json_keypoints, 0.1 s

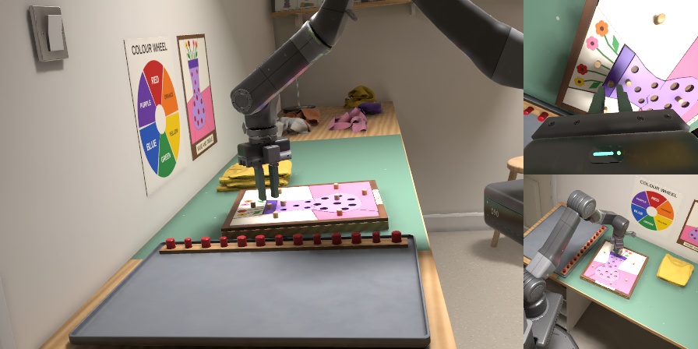R 567 -345 67, 0 1 -100, -94 -33 -1, 21. Base. Camera 733 960 420, -12 -97 -23, -98 14 -10
{"arm": {"points": [566.3, -345.7, 186.7, 585.9, -338.1, 66.8, 547.5, -351.6, 66.5]}, "base": [0.0, 0.0, 0.000]}

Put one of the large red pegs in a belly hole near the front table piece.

{"arm": {"points": [564.1, -315.8, 207.8, 585.8, -307.3, 87.8, 542.3, -324.4, 87.8]}}
